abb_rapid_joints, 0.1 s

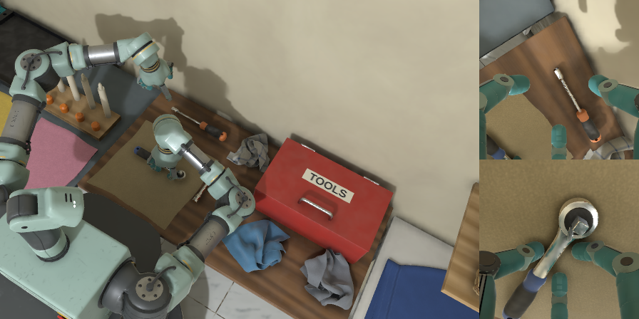R joints 72 10 -67 100 125 -135 -45, 452 27 20, 1 9 -100, -100 1 0, 33, tips 0 -25 147, 21 12 146, -21 13 147. L joints 104 28 -94 78 -123 100 19, 645 167 151, 31 -1 -95, 95 -1 31, 69, tips 0 43 146, 37 -21 146, -37 -21 146. Torso joints 242. Base. Camera -85 -412 1232, 49 18 -85, 49 -87 10
T_ROB_R: MoveAbsJ [71.7,9.9,-67.5,100.4,125.0,-135.1,-44.9], vmax, fine, tool0;
T_ROB_R: g_MoveTo 33.4;
T_ROB_R: Set_thumb [0.0,-25.0,146.8];
T_ROB_R: Set_index [21.1,12.1,146.5];
T_ROB_R: Set_middle [-21.3,12.8,146.6];
T_ROB_L: MoveAbsJ [104.4,27.9,-94.4,78.1,-122.6,99.8,19.1], vmax, fine, tool0;
T_ROB_L: g_MoveTo 69.0;
T_ROB_L: Set_thumb [0.0,42.7,146.5];
T_ROB_L: Set_index [36.7,-21.3,146.3];
T_ROB_L: Set_middle [-36.7,-21.4,146.3];
Set_torso [242.3];
Set_base [0.0,0.0,0.0];

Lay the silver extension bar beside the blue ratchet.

T_ROB_R: MoveAbsJ [72.1,9.9,-67.5,100.5,125.4,-135.1,-44.8], vmax, fine, tool0;
T_ROB_R: g_MoveTo 33.8;
T_ROB_R: Set_thumb [0.0,-24.7,146.9];
T_ROB_R: Set_index [21.4,12.2,146.4];
T_ROB_R: Set_middle [-21.5,12.7,146.5];
T_ROB_L: g_MoveTo 69.6;
T_ROB_L: Set_thumb [0.0,42.3,146.4];
T_ROB_L: Set_index [37.0,-21.3,146.2];
T_ROB_L: Set_middle [-37.1,-21.4,146.2];
